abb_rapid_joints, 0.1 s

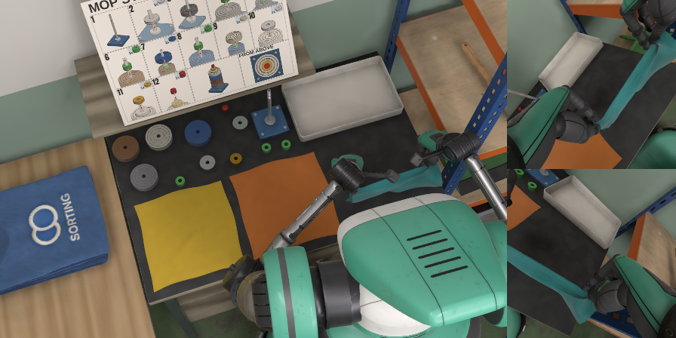R joints 6 32 -12 121 28 -89 15, 405 -210 131, -20 -4 -98, 96 20 -20, 0, tips 11 47 121, 23 51 126, 4 58 126, -13 48 122, -28 49 109. L joints 21 15 -47 117 13 -95 42, 366 -16 132, -21 -5 -98, -96 22 20, 0, tips 15 -36 125, 21 -51 126, 4 -49 126, -13 -47 122, -28 -49 109. Torso joints 358. Base. Camera -261 254 1709, 41 -1 -91, -12 -99 -4
T_ROB_R: MoveAbsJ [5.6,31.6,-12.5,121.5,28.1,-89.3,15.0], vmax, fine, tool0;
T_ROB_R: g_MoveTo 0.0;
T_ROB_R: Set_thumb [11.3,46.6,120.6];
T_ROB_R: Set_index [22.5,50.7,125.8];
T_ROB_R: Set_middle [3.8,57.9,125.9];
T_ROB_R: Set_ring [-12.9,47.5,121.8];
T_ROB_R: Set_little [-28.1,49.2,109.4];
T_ROB_L: MoveAbsJ [20.7,15.3,-46.6,117.0,13.1,-94.6,42.1], vmax, fine, tool0;
T_ROB_L: g_MoveTo 0.0;
T_ROB_L: Set_thumb [14.9,-36.1,125.4];
T_ROB_L: Set_index [20.8,-51.2,125.8];
T_ROB_L: Set_middle [4.2,-48.8,126.3];
T_ROB_L: Set_ring [-12.5,-47.0,121.8];
T_ROB_L: Set_little [-27.7,-49.1,109.3];
Set_torso [358.1];
Set_base [0.0,0.0,0.0];

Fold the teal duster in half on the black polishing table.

T_ROB_R: MoveAbsJ [5.6,31.7,-12.3,121.5,28.0,-89.2,14.8], vmax, fine, tool0;
T_ROB_R: g_MoveTo 0.1;
T_ROB_R: Set_thumb [19.1,72.6,105.6];
T_ROB_R: Set_index [18.4,27.4,113.7];
T_ROB_R: Set_middle [4.3,46.0,120.5];
T_ROB_R: Set_ring [-12.8,47.7,121.7];
T_ROB_R: Set_little [-28.0,49.1,109.4];
T_ROB_L: MoveAbsJ [20.8,15.5,-46.6,117.1,13.1,-94.6,41.9], vmax, fine, tool0;
T_ROB_L: g_MoveTo 0.1;
T_ROB_L: Set_thumb [17.0,-61.1,115.7];
T_ROB_L: Set_index [19.2,-37.2,119.9];
T_ROB_L: Set_middle [4.8,-40.9,121.7];
T_ROB_L: Set_ring [-12.5,-46.9,121.8];
T_ROB_L: Set_little [-27.6,-49.1,109.4];
Set_base [-0.1,-0.1,0.0];
